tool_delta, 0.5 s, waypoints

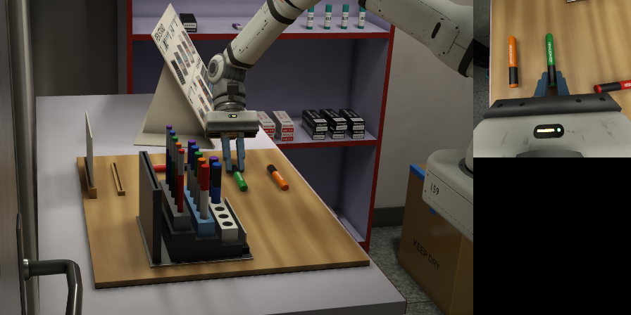R 23 602 1523, 12 76 -64, -98 0 -18, 16. Base. Camera 630, 2 36 93, 100 -4 0

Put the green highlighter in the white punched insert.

R522498485502486493485 B500500500
